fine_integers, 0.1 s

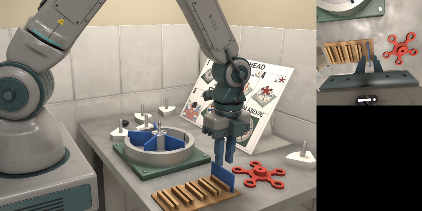R 494 -126 902, 0 1 -100, 100 0 0, 22. Base. Camera 23 -659 1257, 45 84 -30, 88 -47 0
49362,-12648,90229,-22117,-22207,-23,2169,0,0,0

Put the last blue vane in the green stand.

49334,-12621,89958,-22117,-22218,-22,2169,1,1,1
